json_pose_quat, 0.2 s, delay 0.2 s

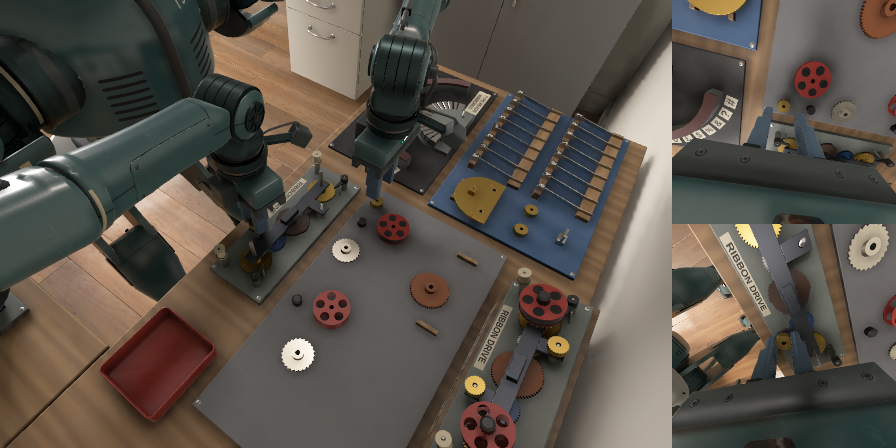R 303 -48 41, 0 0 -100, 98 -21 0, 20. L 427 112 58, -1 0 -100, 0 -100 0, 32. Base. Camera 604 -290 550, -31 49 -81, 82 57 2
{"right": {"position": [0.303, -0.048, 0.041], "rotation": [0.002, 0.778, 0.628, -0.002], "gripper": 0.020}, "left": {"position": [0.427, 0.112, 0.058], "rotation": [0.002, -1.000, 0.002, 0.003], "gripper": 0.032}, "base": [0.000, 0.000, 0.000]}

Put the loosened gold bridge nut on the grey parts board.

{"right": {"position": [0.303, -0.048, 0.054], "rotation": [0.001, 0.779, 0.627, -0.002], "gripper": 0.000}, "left": {"position": [0.427, 0.112, 0.057]}}
